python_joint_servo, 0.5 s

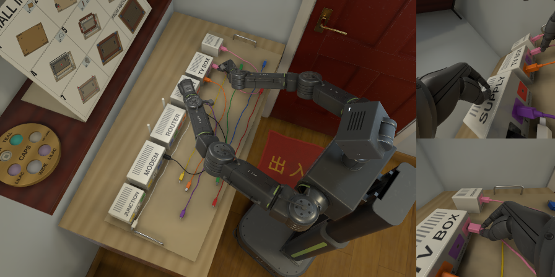R joints 60 22 -71 58 7 -65 146, 730 -221 52, 70 19 -69, 22 -97 -4, 0, tips 9 34 104, 13 48 106, 5 38 53, -9 34 48, -18 34 44. L joints 85 8 -118 47 20 -5 88, 740 -9 109, 41 -25 -88, -75 46 -48, 0, tips 13 -36 101, 13 -51 106, 5 -36 62, -8 -34 56, -18 -33 50. Torso joints 728. Base. Camera 151 580 1397, 25 -33 -91, -75 -66 3
right.servo_j([1.042, 0.377, -1.246, 1.007, 0.126, -1.132, 2.549])
right.gripper.move(0.000)
right.move_thumb(0.009, 0.034, 0.104)
right.move_index(0.013, 0.048, 0.106)
right.move_middle(0.005, 0.038, 0.053)
right.move_ring(-0.009, 0.034, 0.048)
right.move_little(-0.018, 0.034, 0.044)
left.servo_j([1.478, 0.146, -2.053, 0.826, 0.351, -0.085, 1.539])
left.gripper.move(0.000)
left.move_thumb(0.013, -0.036, 0.101)
left.move_index(0.013, -0.051, 0.106)
left.move_middle(0.005, -0.036, 0.062)
left.move_ring(-0.008, -0.034, 0.056)
left.move_little(-0.018, -0.033, 0.050)
torso.move(0.728)
base.move(0.000, 0.000, 0.000)

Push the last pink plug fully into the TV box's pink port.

right.servo_j([1.045, 0.367, -1.244, 0.985, 0.125, -1.108, 2.541])
right.move_thumb(0.014, 0.050, 0.098)
right.move_index(0.016, 0.028, 0.098)
right.move_little(-0.018, 0.035, 0.043)
left.servo_j([1.451, 0.110, -2.070, 0.758, 0.359, -0.053, 1.540])
left.gripper.move(0.032)
left.move_thumb(0.013, 0.001, 0.105)
left.move_index(0.013, -0.052, 0.106)
left.move_little(-0.017, -0.033, 0.050)
torso.move(0.727)
base.move(0.000, 0.000, 0.001)
